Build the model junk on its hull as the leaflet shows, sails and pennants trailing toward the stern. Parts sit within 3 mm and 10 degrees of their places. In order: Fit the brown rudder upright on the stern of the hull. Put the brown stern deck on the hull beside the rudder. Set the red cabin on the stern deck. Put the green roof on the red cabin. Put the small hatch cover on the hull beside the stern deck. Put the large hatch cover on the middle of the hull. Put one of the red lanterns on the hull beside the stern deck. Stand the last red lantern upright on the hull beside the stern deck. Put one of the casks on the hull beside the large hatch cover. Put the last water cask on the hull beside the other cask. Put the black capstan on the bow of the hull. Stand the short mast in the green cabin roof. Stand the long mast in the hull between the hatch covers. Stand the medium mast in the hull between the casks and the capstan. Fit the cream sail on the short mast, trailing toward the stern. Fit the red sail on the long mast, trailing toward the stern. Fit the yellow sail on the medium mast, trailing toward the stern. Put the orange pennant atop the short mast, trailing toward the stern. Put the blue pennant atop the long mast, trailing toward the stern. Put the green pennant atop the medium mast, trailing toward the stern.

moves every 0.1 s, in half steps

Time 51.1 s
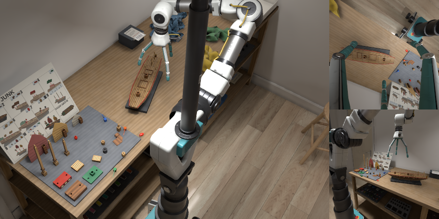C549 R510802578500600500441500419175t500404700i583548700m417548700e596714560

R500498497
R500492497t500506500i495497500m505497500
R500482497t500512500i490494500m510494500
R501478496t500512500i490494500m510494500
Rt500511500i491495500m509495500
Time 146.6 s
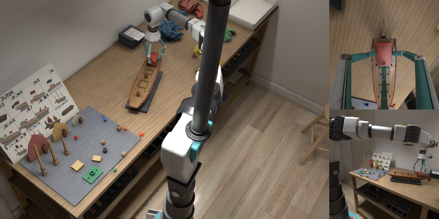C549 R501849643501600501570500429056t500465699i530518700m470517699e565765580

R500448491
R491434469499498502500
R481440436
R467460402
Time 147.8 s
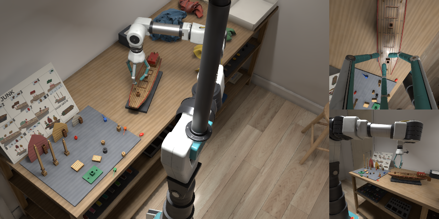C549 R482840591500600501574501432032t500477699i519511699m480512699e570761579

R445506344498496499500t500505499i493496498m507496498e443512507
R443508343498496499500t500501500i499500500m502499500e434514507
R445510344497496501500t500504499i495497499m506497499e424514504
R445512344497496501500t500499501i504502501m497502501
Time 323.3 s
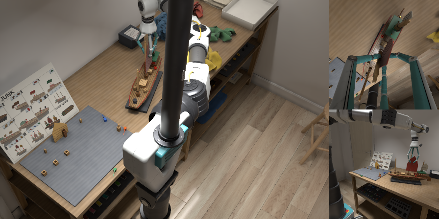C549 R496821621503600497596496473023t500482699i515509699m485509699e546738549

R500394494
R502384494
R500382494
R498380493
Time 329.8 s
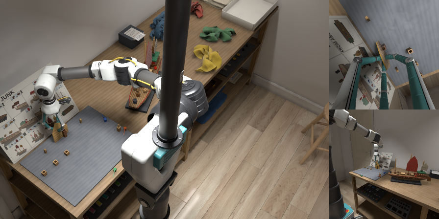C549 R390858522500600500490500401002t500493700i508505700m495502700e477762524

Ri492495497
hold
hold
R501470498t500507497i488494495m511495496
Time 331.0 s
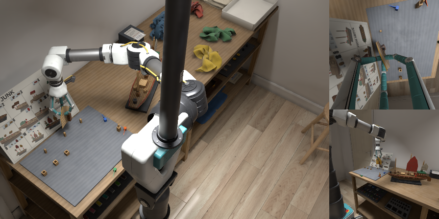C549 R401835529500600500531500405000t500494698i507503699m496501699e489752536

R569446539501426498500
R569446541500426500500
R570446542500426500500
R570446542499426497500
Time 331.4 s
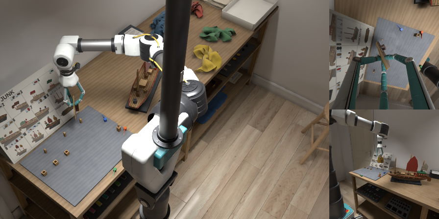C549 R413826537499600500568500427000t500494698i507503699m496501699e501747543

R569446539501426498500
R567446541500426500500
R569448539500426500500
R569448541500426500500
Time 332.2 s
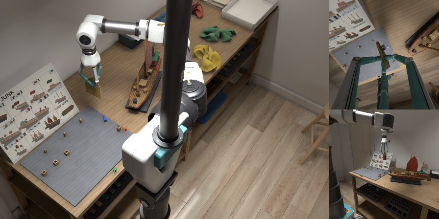C549 R436810552500600500600500504000t500494698i507503699m496501699e524737550

R572454543498426499500m513495495
R574454543499426497500
R575454546501426498500
R575454546500426500500
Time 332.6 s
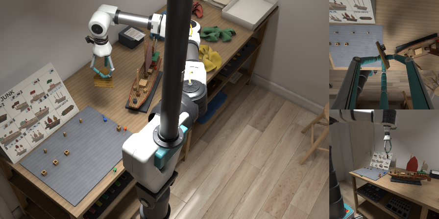C549 R449802560500600500589500546000t500494698i507503699m496501699e536734551

R575456546500426500500
R577458546501426498500
R575460546501426498500
R576462544501426498500
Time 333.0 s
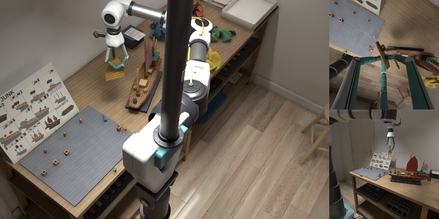C549 R462796568500600500561500579000t500494698i507503699m496501699e547731550

R576462544500426500500
R576462544500426500500
R577462546500426500500
R575462546501426498500
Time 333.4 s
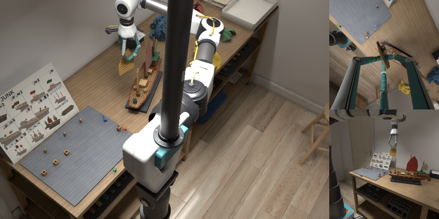C549 R475790577500600500522500597000t500494698i507503699m496501699e557729548

R574462545501426498500
R569466541501428498500
R560474534500432500500
R544500525500452500500
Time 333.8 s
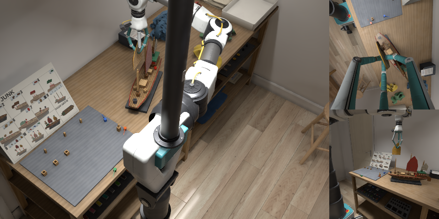C549 R486785584500600500481500598000t500494698i507503699m496501699e565727546

R531524514
R517528506
R508516502
hold
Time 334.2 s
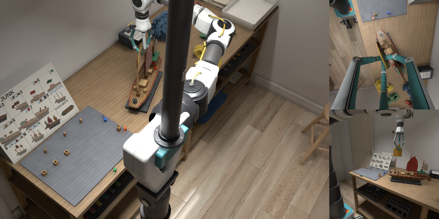C549 R489789586500600500475500597000t500494698i507503699m496501699e567728545

hold
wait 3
R499498496501500503500
R497502497500500506500
R497504497501500509500
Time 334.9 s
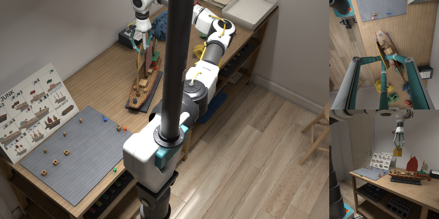C549 R489789586499600500475500597000t500494698i507503699m496501699e568728545

hold
R499500497
R499504497
R499508496
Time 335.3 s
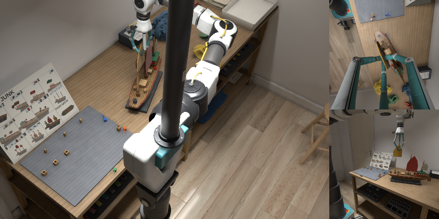C549 R488790586496600501475498597000t500494698i507503699m496501699e569728544

R501512496
R501512496
R501512496
R499512496
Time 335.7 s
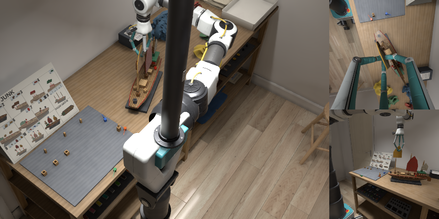C549 R488793586496600500475499597000t500494698i507503699m496501699e570728544

R499512496
R501510496
R501510496
R501510496
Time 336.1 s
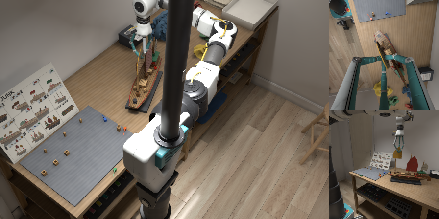C549 R488795586496600501475499597000t500494698i507503699m496501699e570729544

R499512496
hold
hold
hold
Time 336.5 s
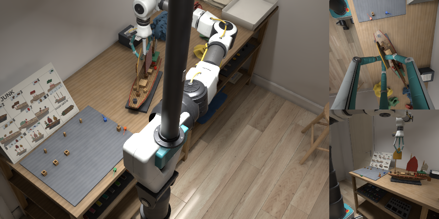C549 R488797586496600501475498597000t500494698i507503699m496501699e570729544

hold
R501518496
R501540498
R503560499e499504502
R501570498
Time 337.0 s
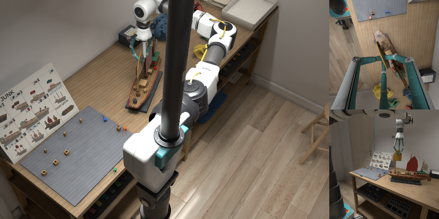C549 R488803586496600500475499597000t500494698i507503699m496501699e570730544

R501574498i485492494
R501578496
R503578497500500500500
R503578497
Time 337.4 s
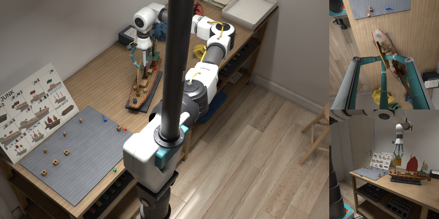C549 R488816586496600500475499597000t500494698i507504699m496501699e569732544

R501568498
R499558497
R499542497
R501530496
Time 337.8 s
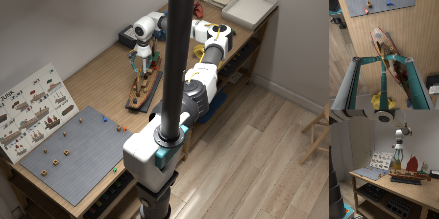C549 R488827586497600500475499597000t500494698i507504699m496501699e567734545

R501516496
hold
hold
hold
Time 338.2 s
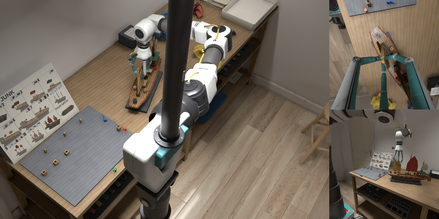C549 R488830587496600500475499597000t500494698i507504699m496501699e567735545

hold
Rt500506498i489494495m509496496
Rt500502500i496498499m503499499
Rt500499500i501500500m499500500
Rt500499500i501501500m499501500
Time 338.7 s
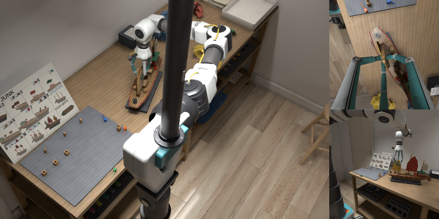C549 R488830586496600500475499597002t500493699i508504700m495502699e567735545

Rt500498500i501501500m499501500
Rt500498500i501501500m498501500
Rt500494500i505503500m494504500
Rt500492500i506504499m492506500
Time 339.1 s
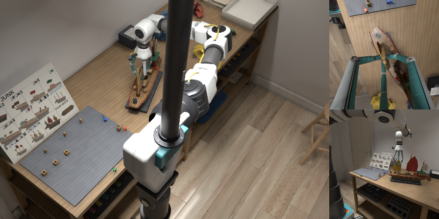C549 R488830586496600500475499597009t500489699i511506700m492504699e567735545

Rm493505500
Rt500497501
hold
hold
R501474496
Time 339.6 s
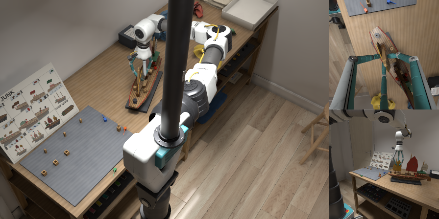C549 R488830586496600500475499597022t500483700i515509699m485509699e567735545

R501450496
R501420496t500499500
R501404496
R501396496
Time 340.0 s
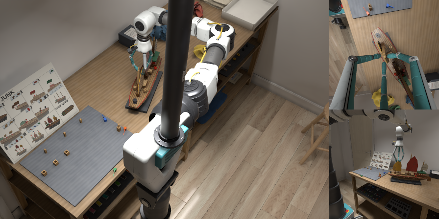C549 R488819587496600501475499597023t500482700i515509699m485509699e569733544

R499396496
R499406497
R501424496
R501452496
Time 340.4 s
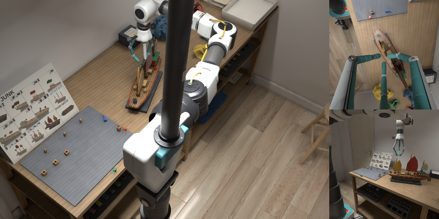C549 R488804586496600500475499597023t500482700i515509699m485509699e570730544

R501474496
hold
hold
hold
hold
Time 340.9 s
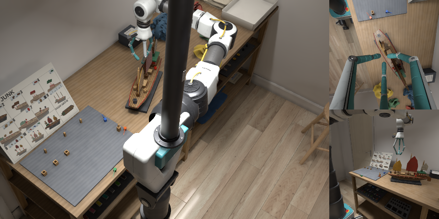C549 R488801586496600500475499597023t500482700i515509699m485509699e570729544

B499495500
B497486500
B494475500
B492465500
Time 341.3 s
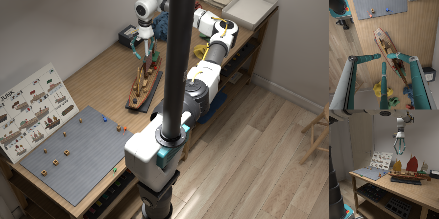C549 R492800589497600501475499597023t500482700i515509699m485509699e574730547

B490457499
B489451499
B488447499
B488446500
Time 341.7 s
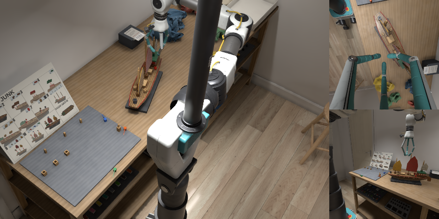C549 R507801602496600500475499597023t500482700i515509699m485509699e591730561

B487446500
B487448499
B489451499
B490456499
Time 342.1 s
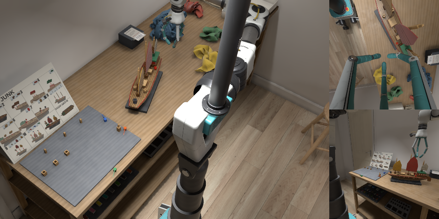C549 R528801620496600500475499597023t500482700i515509699m485509699e609729576

B491463499
B493471500
B496481500
B498491500
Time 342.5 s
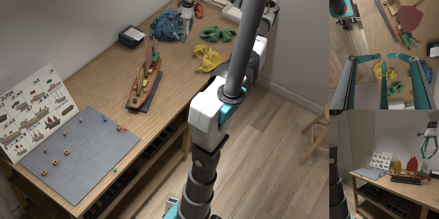C549 R539801629496600500475499597023t500482700i515509699m485509699e619729585

hold
hold
hold
hold
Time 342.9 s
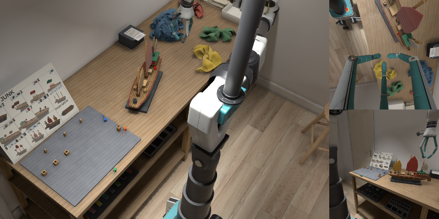C549 R538800627496600501475499597023t500482700i515509699m485509699e619729585

hold
hold
hold
hold
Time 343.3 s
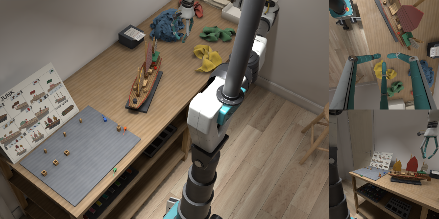C549 R539801628496600500475499597023t500482700i515509699m485509699e620729586

hold
hold
E505501
E526503
E555505
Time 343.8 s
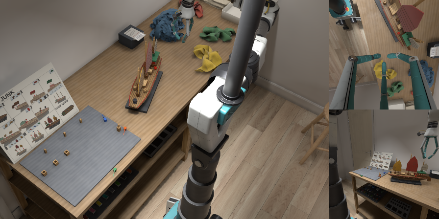C549 R539801628496600500475499597023t500482700i515509699m485509699e620729585

E579507
E583508
E564506
hold
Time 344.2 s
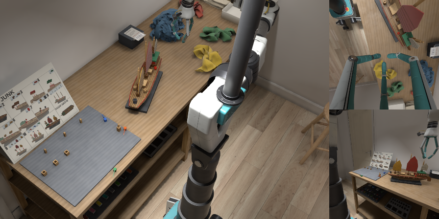C549 R539801628496600500475499597023t500482700i515509699m485509699e620729585

hold
hold
hold
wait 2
R500496494
